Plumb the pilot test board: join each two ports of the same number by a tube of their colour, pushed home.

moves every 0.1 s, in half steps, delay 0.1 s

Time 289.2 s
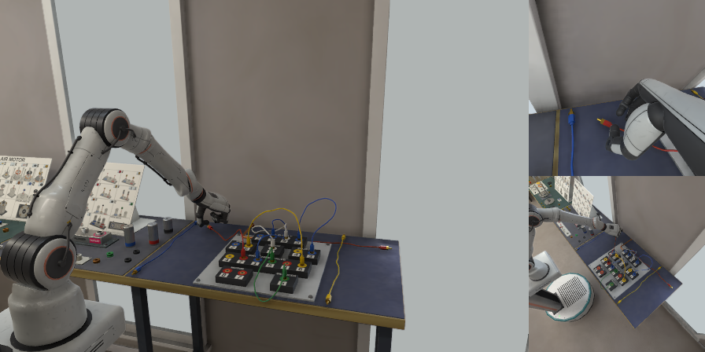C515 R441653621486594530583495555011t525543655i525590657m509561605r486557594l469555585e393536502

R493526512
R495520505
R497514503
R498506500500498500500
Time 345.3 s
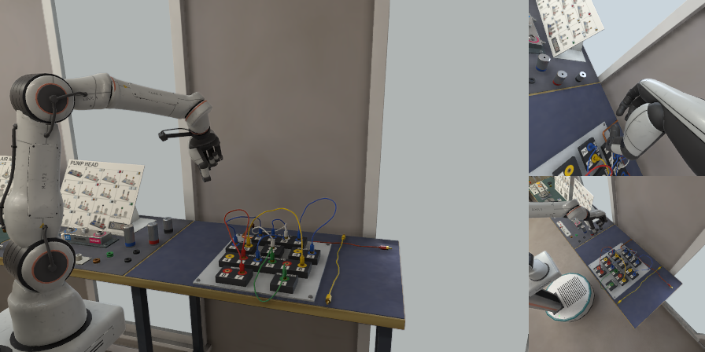C515 R447591569520598505476500597012t525543655i525591657m509562605r486557594l470556584e380513458

hold
B500497500
B500492500
B500486500
B501480500
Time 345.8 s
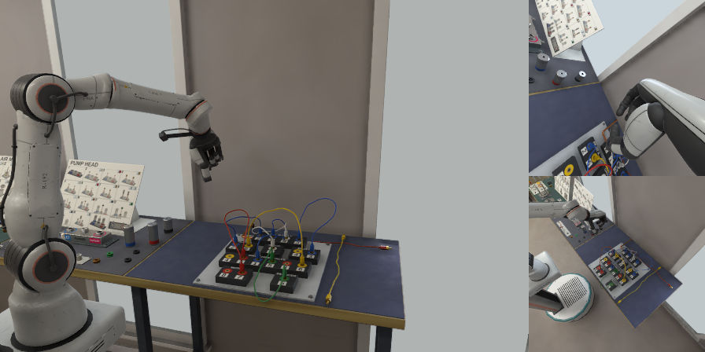C515 R448591569521598505477500597012t525543655i525591657m509562605r486557594l470556584e381513457

B501474501
B501468501
B501463501
B501457500
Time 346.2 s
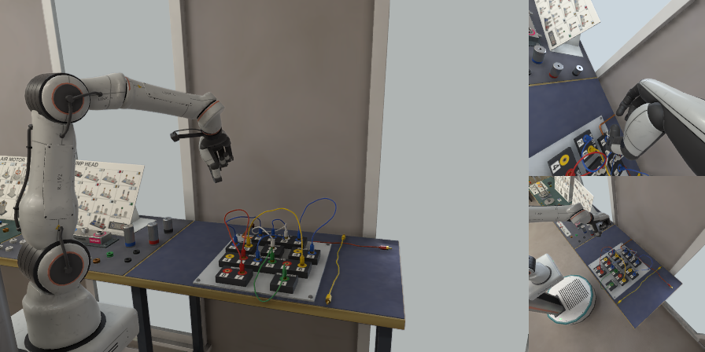C515 R458591566521598505476500597012t525543655i525591657m509562605r486557594l470556584e391513455

B501453500
R500498498 B501448501
B501445501
B501440501
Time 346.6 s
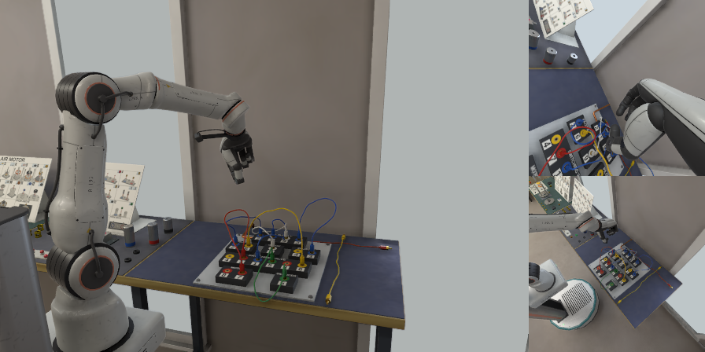C515 R477591561521598505476500597012t525543655i525591657m509562605r486557594l470556584e411513449

B502437501
B502434501
B502431501
B501429501
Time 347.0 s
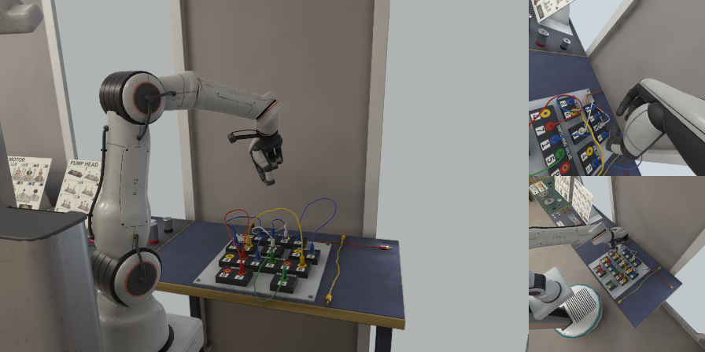C515 R503591554521598505476500597012t525543655i525591657m509562605r486557594l470556584e437513442

B501428501
B502426502
B502426502
B502426501
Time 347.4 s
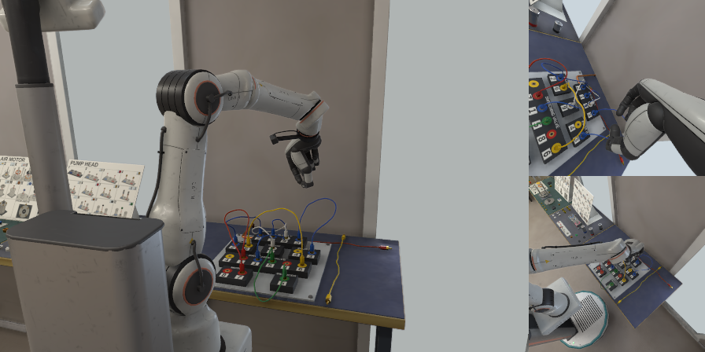C515 R533591546520598505476500597012t525543655i525591657m509562605r486557594l470556584e467513434

B502426501
B502427501
B501428501
B501431501
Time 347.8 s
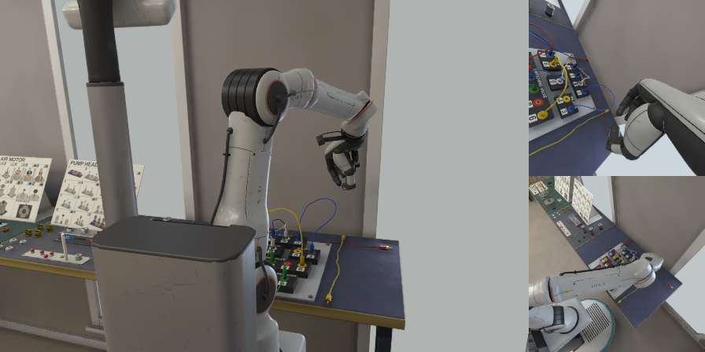C515 R563591539520598506475500597012t525543655i525591657m509562605r486557594l470556584e498513426

B502433501
B502436501
B501440501
B501444501
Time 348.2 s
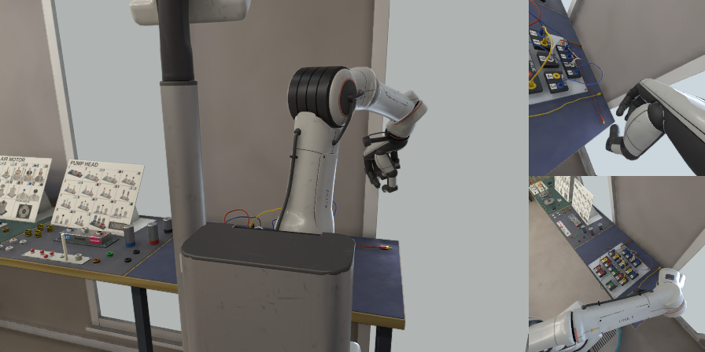C515 R591591531520598506475500597012t525543655i525591657m509562605r486557594l470556584e526513419

B501448501
B501452501
B501457501
B501462500
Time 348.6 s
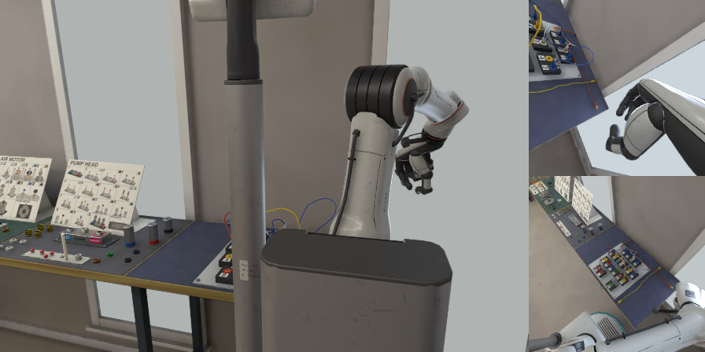C515 R613591526520598506475500597012t525543655i525591657m509562605r486557594l470556584e548513413

B501468500
B501473500
B501479501
B500485501
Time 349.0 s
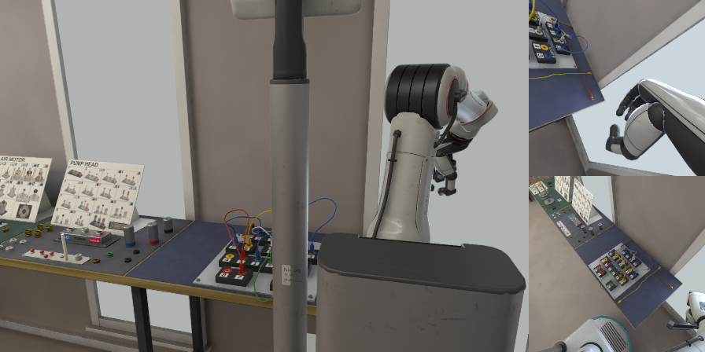C515 R627591522520598506475500597012t525543655i525591657m509562605r486557594l470556584e562513409

B500490500
hold
hold
hold
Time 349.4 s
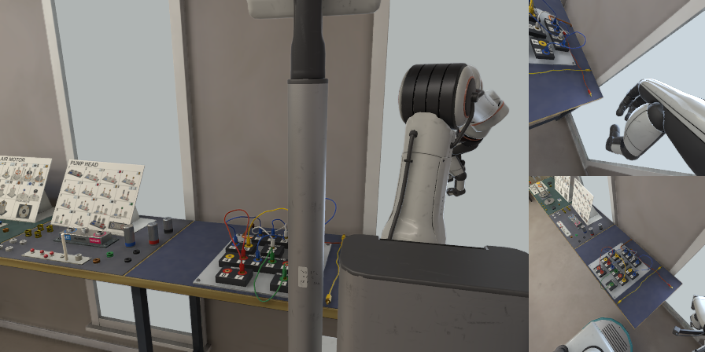C515 R632591521520598506474500597012t525543655i525591657m509562605r486557594l470556584e567513408

hold
hold
R482510494498494502500
R463522489495488505500
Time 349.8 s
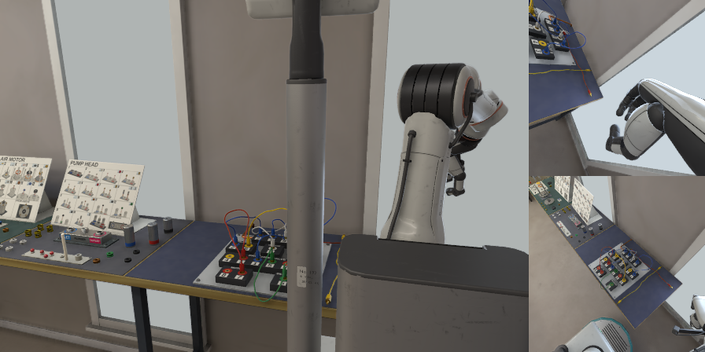C515 R631591521520598506475500597012t525543655i525591657m509562605r486557594l470556584e567513408

R446534487493482508500
R435542483492478510500
R424550479490476512500
R418552479491474514500
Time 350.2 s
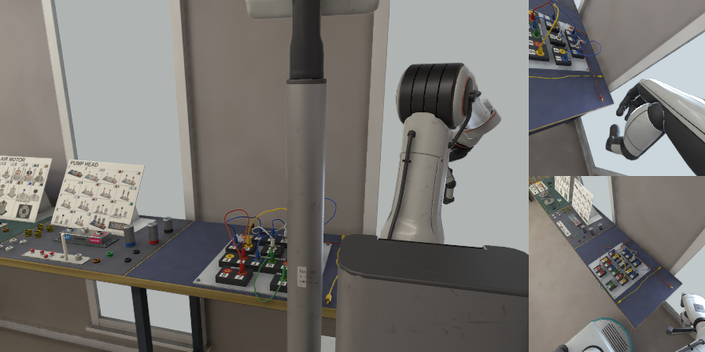C515 R620598519515599504463502593012t525543655i525591657m509562605r486557594l470556584e566513408

R418552479491472514500
R418554479489472515500
R418554479489472515500
R417554477489472515500
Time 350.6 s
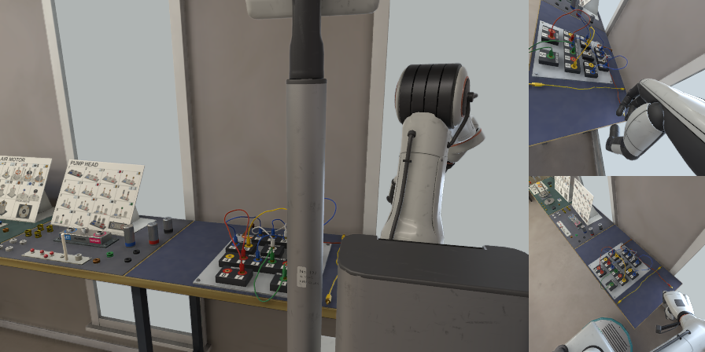C515 R602610514506600498444505583012t525543655i525591657m509562605r486557594l470556584e566513410

R419554476491474514500
R417556477491474514500
R417556477489472515500
R417556477489472515500
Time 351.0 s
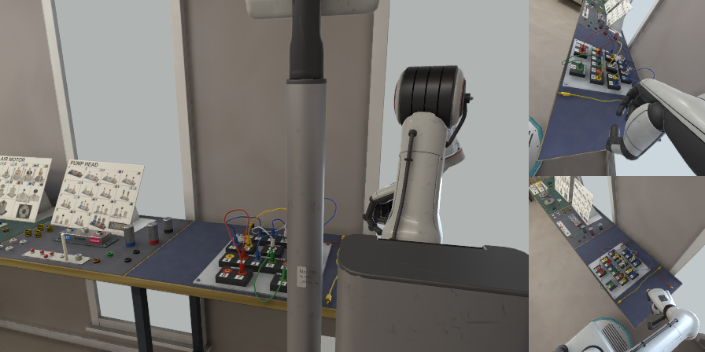C515 R584621509498600491428505570012t525543655i525591657m509562605r486557594l470556584e567514414

R417556477489472515500
R417554477491474514500
R415554477491472514500
R416548479491474514500
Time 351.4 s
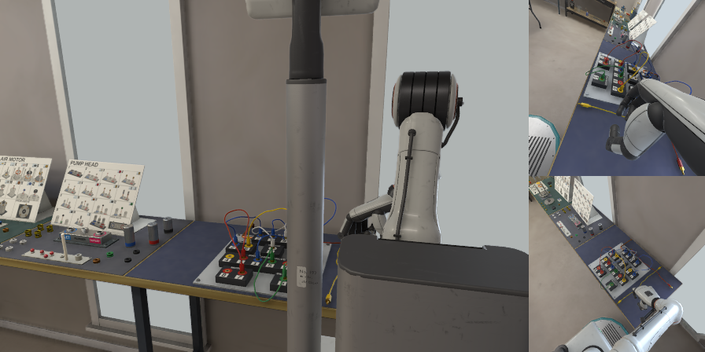C515 R565634504492598482415502552012t525543655i525591657m509562605r486557594l470556584e568516422

R420546478491474514500
R426546481491476514500
R446544485494482511500
R465538491495490507500
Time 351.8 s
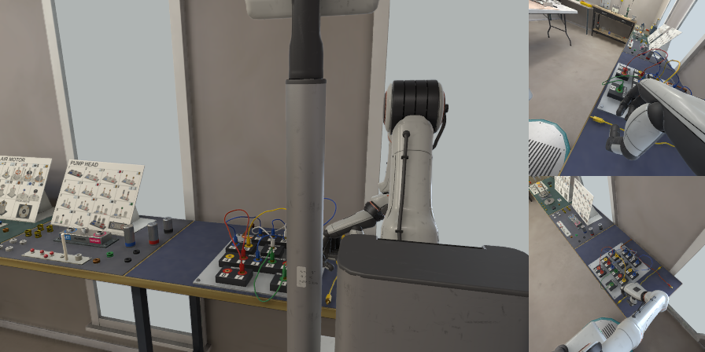C515 R548644500487595473406497534012t525543655i525591657m509562605r486557594l470556584e567520433

R485520495499496504500
R495506497
hold
hold
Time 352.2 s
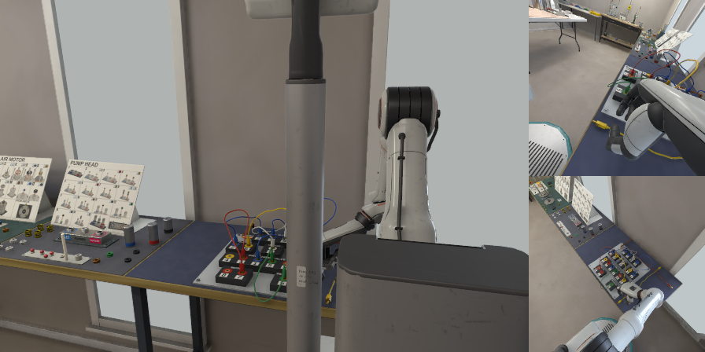C515 R543649499486594470405495529012t525543655i525591657m509562605r486557594l470556584e567523438

hold
R499508488
R497516476500502500500
R496524470
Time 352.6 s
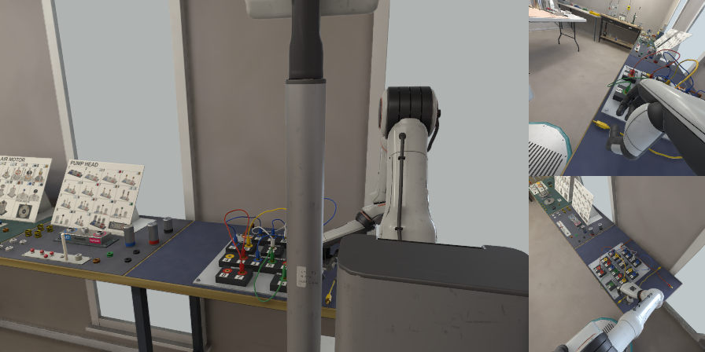C515 R543650498486594471405495530012t525543655i525591657m509562605r486557594l470556584e567523438

R496526470
R495528475
R496526480
R497522486
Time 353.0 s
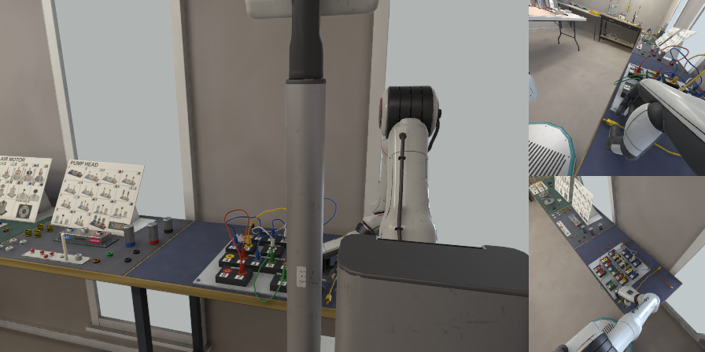C515 R541656492485594471405495531012t525543655i525591657m509562605r486557594l470556584e567523438

R498516492
hold
hold
R502498498
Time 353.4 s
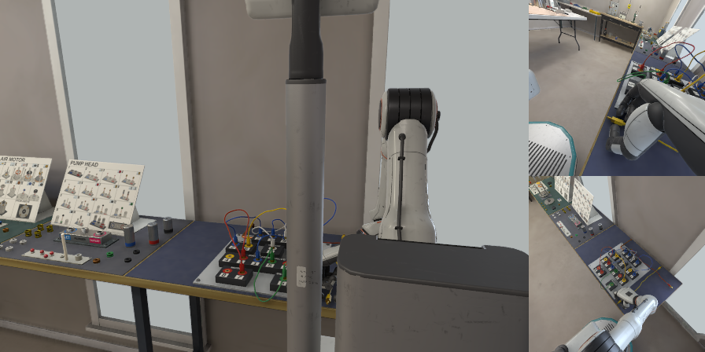C515 R541660490485594471405495531011t525543655i525590657m509562605r486557594l470556584e567524440

hold
Rt500502500i501497500
Rt500504500i501494500
hold
Rt500503500i500494500
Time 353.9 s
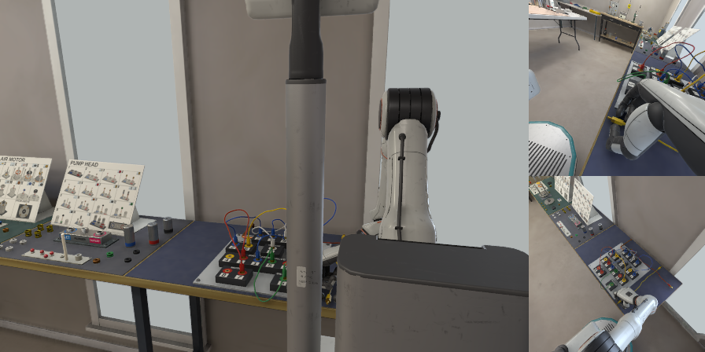C515 R541660490485594471405495531009t525545655i525588657m509562605r486557594l470556584e567524440

Rt500503500i500494500
Ri501494500
Rt500503500i501494500
Rt500504500i501494500
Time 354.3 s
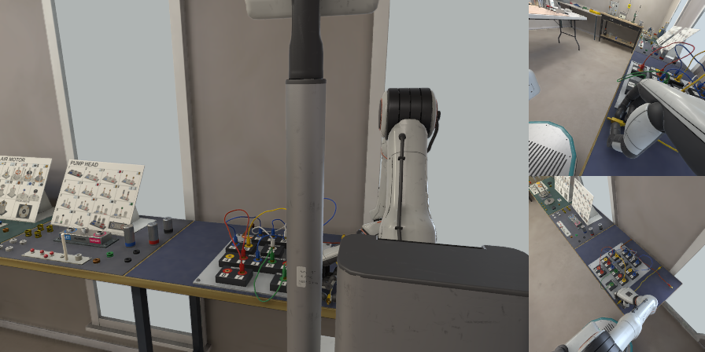C515 R541660490485594471405495531001t525549655i526581657m509562605r486557594l470556584e567524440

Rt500503498i500496497
Rm500500498r499501498l500500499
Rt500505498i501494497m500500497l500500498
Rr500501497
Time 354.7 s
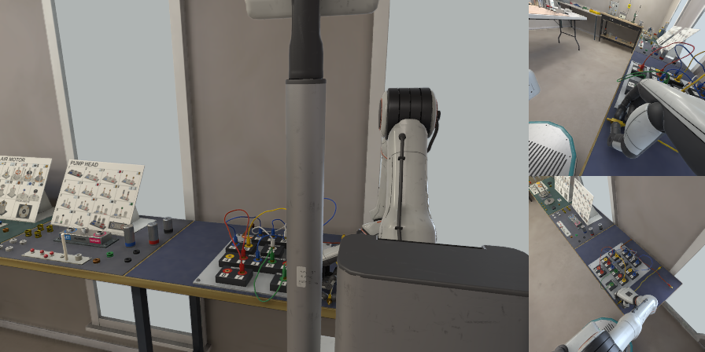C515 R541659490485594471405495531000t524550655i526578656m509562605r486557593l470556584e567524439

Rt501506498m500500498l500500498
hold
Rt501507497i501494497m500500498r500500498l501500498
R500498500
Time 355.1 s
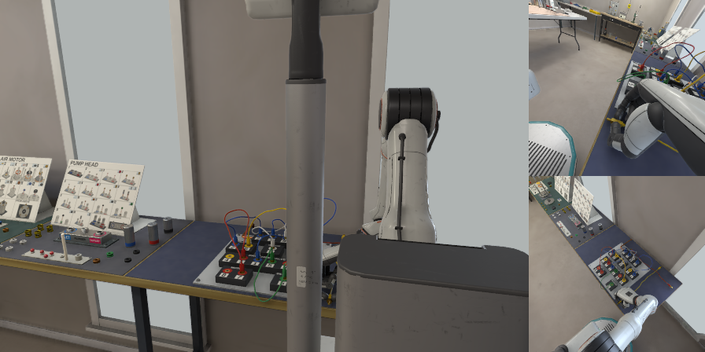C515 R541659490485594471405495531000t525550655i526577657m509562602r486558590l469556582e567524439

R503484503t501508496i501493496m500500498
R506468509504496501500t500509496i501492496m500500498r499501498l500500499
R510448518513490503500t501509496m500500497r499501497l500501498
R512436526520484506500t501510495i502491495m500500496r500501496l500501497
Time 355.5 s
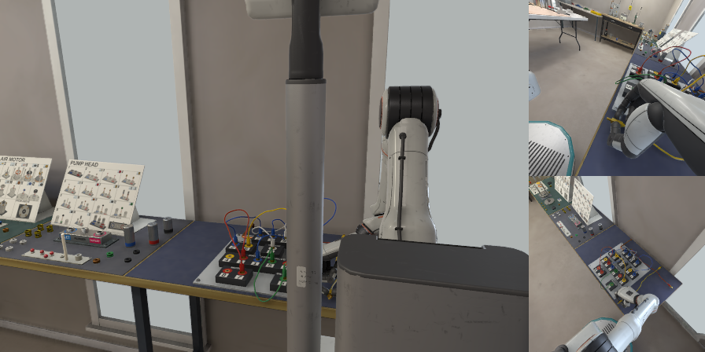C515 R542655492485595473404493528000t525551655i526577657m509562599r486558588l470556580e567523438

R515432534524478509500i502490495m500500496r500501496l501501497
R518436535527476511500t501511495i502490494m500500496r500501496l501501497
R518440537527476513500i502489494m500500496r500501497l500501497
R516444537527476513500t501512495m500501496r500501497
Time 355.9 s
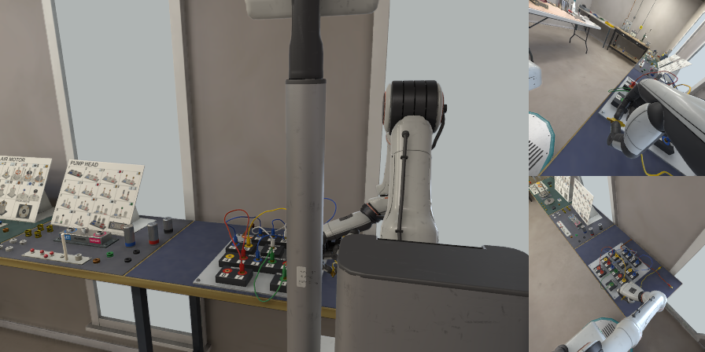C515 R545641501482598489402483511000t525551655i526577657m509563594r486559583l470558576e567520432

R515446542529476510500i503488493
R513448544529478510500t501513494m500500499
R514448548527478513500i502487492
R513450550527476513500t501514493i501486492
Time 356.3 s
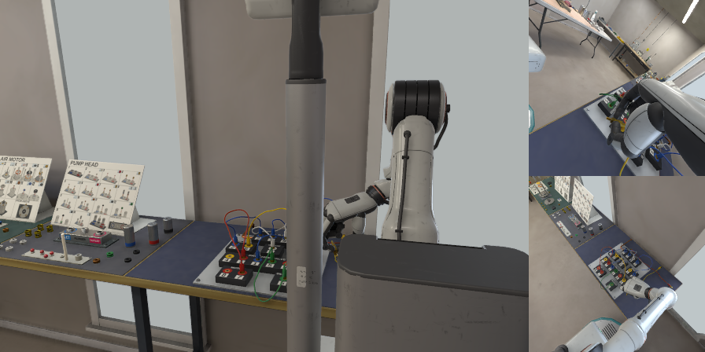C515 R547629511475597507404476489000t525551655i528577657m509563591r486560581l469558574e568520432

R509454553529476510500
R506454556531478510500t502515493i503485491r499501499l501500499
R502456559531478510500
R499458562531478510500t502516492i503484490m500501499l500501499
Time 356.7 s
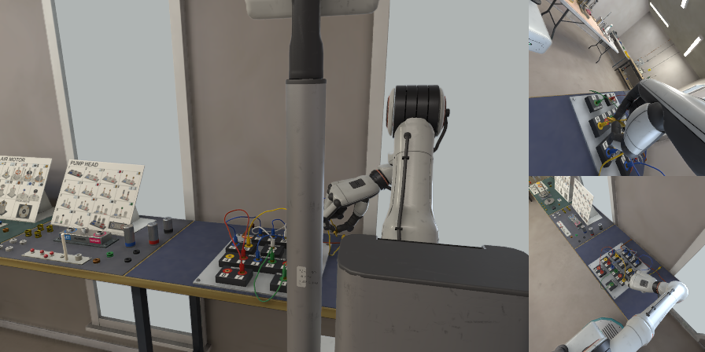C515 R549618524465591523409474467000t525551655i526577657m509563591r486560581l469558574e570522436

R493464563529478512500
R487468564529478512500
R477476566529478512500t501517492m500500499r500501499l500500499
R469486564529478512500
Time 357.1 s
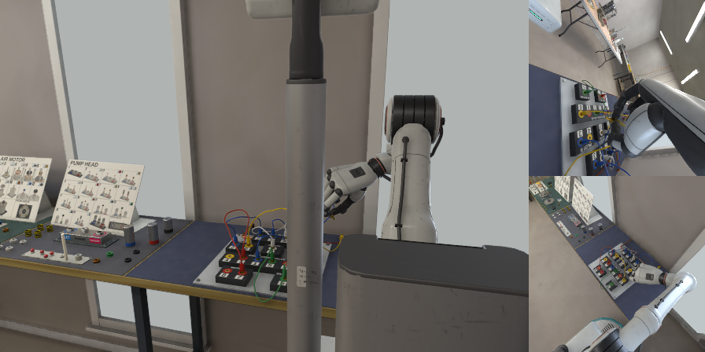C515 R546610539453581535419477446000t525551655i532577657m509564590r485560580l469559573e572527444

R463502555529478512500
R459516546529478512500
R458528533529478512500t503516491i498484490m500500499
R462538522531478512500
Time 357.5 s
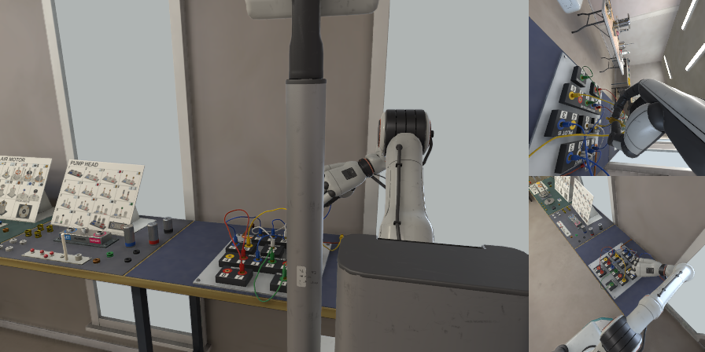C515 R537611551440569541432483429000t524552655i532577657m509564590r486561580l468559572e572535455

R466546513529476512500
R471552506527476513500t503515492i503486491
R472556504527476513500t504517491i504484490
R472560502527476513500
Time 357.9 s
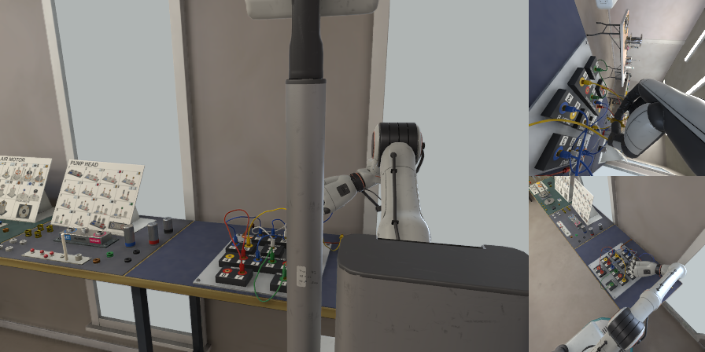C515 R529621554427553542447495415000t524551655i526577657m509564589r486561580l468559572e571543463

R473568500523478513500
R475572499519478514500
R481562498515486511500t502518491i504483490
R489546498507492505500
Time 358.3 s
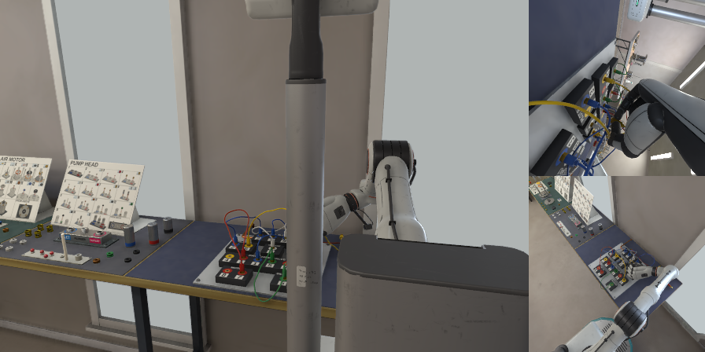C515 R523635555415538536463505407000t524551655i526577657m509564589r486561580l468559572e571555471

R496522499t502516492i503484491
Rt502515493r500501499
Rt502513494i502487493
Rt501509496i495492496
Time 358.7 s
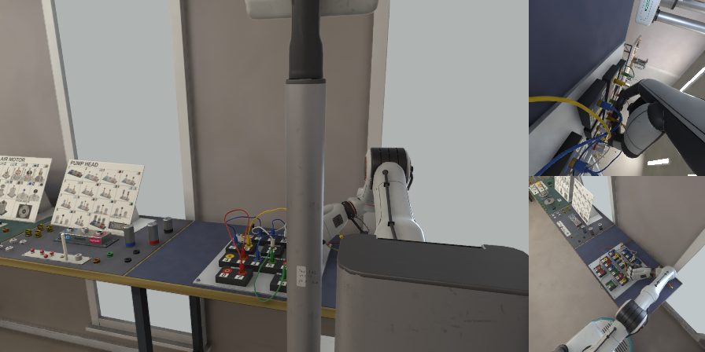C515 R522639555414537535464506407000t523551656i534575657m509564589r486561579l468559572e570560474

R502498498
Ri499491495
Rt503510496i501490494
hold
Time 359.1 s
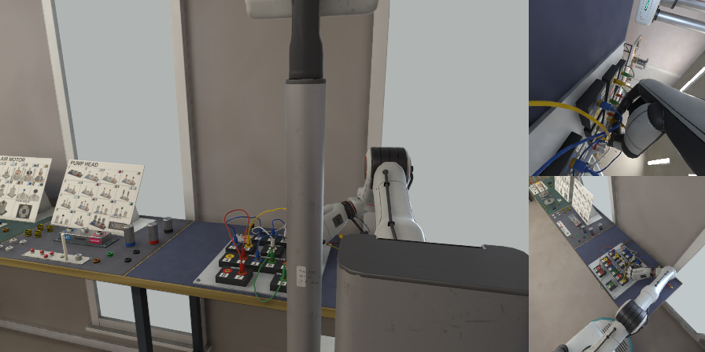C515 R522639555414537535464506407000t523551655i527577658m509564589r486562579l468559572e570559474

hold
hold
hold
R502500498
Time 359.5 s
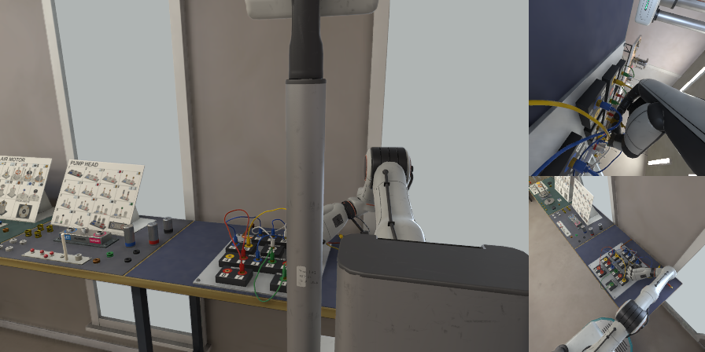C515 R522639555414537535464506407000t523551656i527577658m509564589r486562579l468559572e570559474

R502502498
R502502498
hold
hold
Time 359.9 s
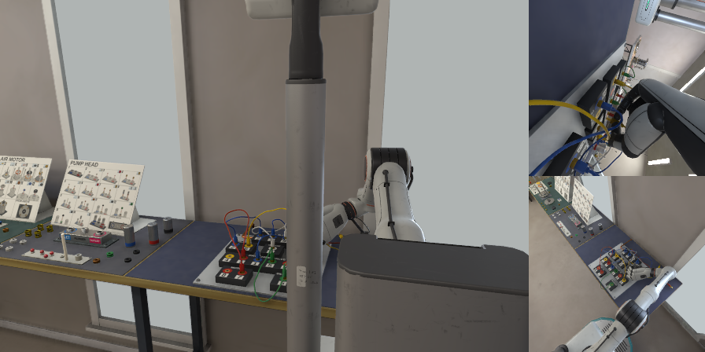C515 R522640555414537535464506407000t523551656i527577658m509564589r486562579l468559572e570560474

hold
R499512496504500499500
R497524497
R499522496502500502500
R503514497
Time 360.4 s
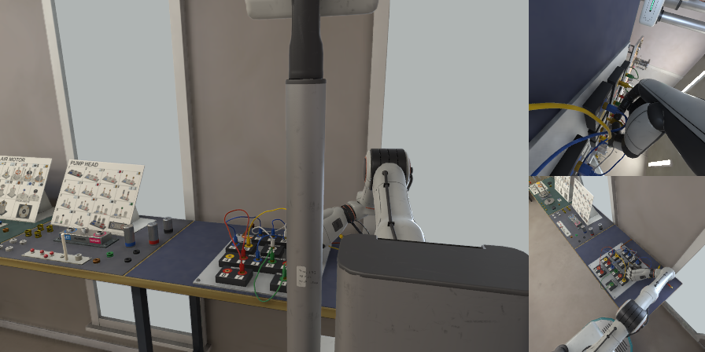C515 R521644554414537536464508407000t523551656i527577658m509564589r486562579l468559572e570560475

R503510497
R504508499
R502506498
R503508497i502489494l501500500
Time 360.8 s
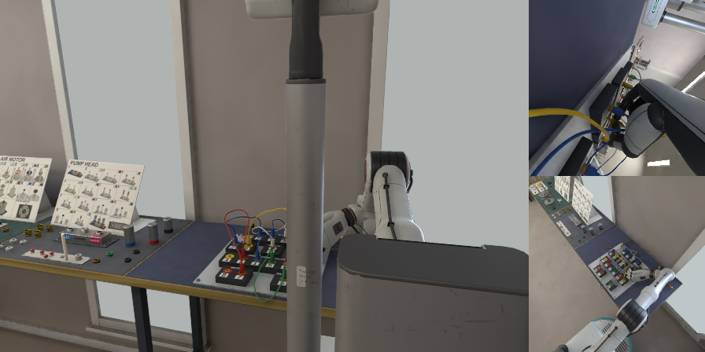C515 R522646555414536536464508407000t523551656i526577658m509564589r486562579l468559572e571562475

Rt503513494i502488493
Rt503514493i502486491
Rt504516492i503485490
Rt504517492i503483490
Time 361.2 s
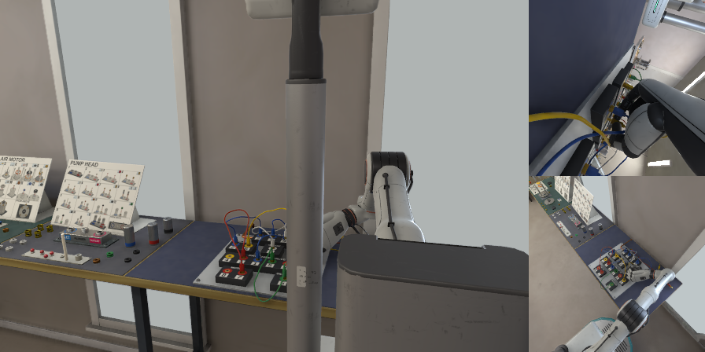C515 R522646555414536536464508407000t522551655i526577658m509564589r486562579l469559572e571562476

Rt505519491i503482488
Ri497483489
Rt505519490i499482489
Rt505517492i503483490
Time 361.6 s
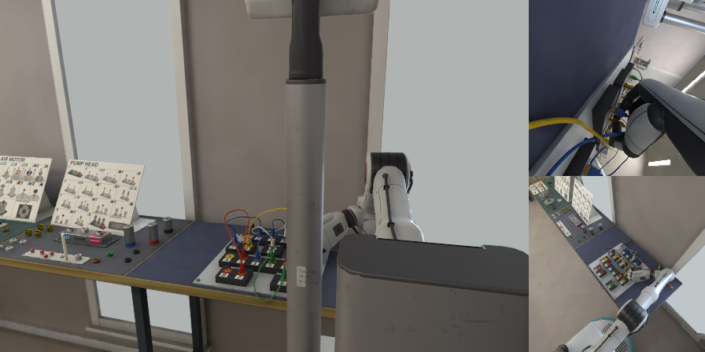C515 R522647555414536536464508407000t522552655i526577659m509564589r486562579l469559572e571563476

Rt504515493i503485491
Rt503510495i502489493m500501499
Ri501489494m500501500
hold
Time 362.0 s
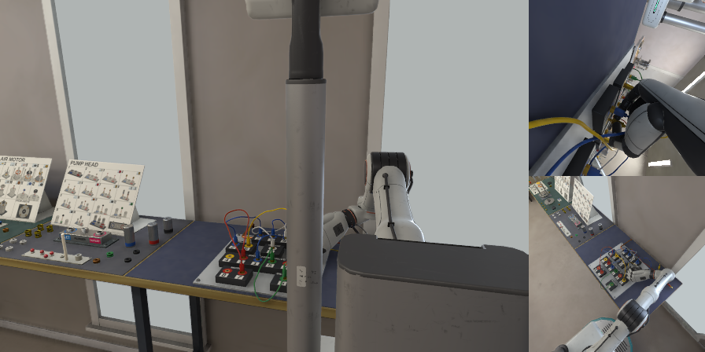C515 R522647555414536536464508407000t522551655i526577659m509564588r486562579l469559572e571563476

R500500498t504514493i503486491m500499502r500499501l501500501
R500502498t505518491i504482488
R500506498t505519491m500500501
R500508498t506522489i505478486r500500499
